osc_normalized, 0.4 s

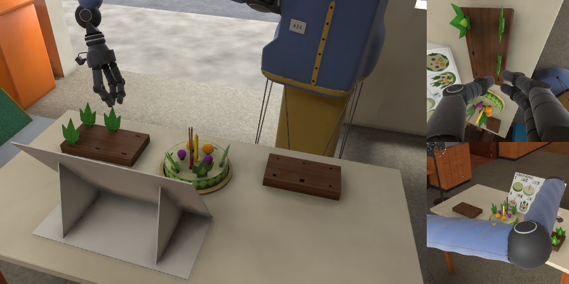R 749 -446 942, 18 38 -91, -92 -26 -29, 13, tips 0 -19 176, 15 17 178, -15 16 178. Base. Camera 1451 359 1542, -69 -41 -60, -52 85 2

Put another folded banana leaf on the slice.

[0.011, -0.005, -0.067, 0.009, -0.010, -0.012, 0.75, 0.000, -0.023, 0.007, 0.000, 0.018, 0.000, 0.000, 0.025, 0.000, 0.000, 0.000, 0.000]
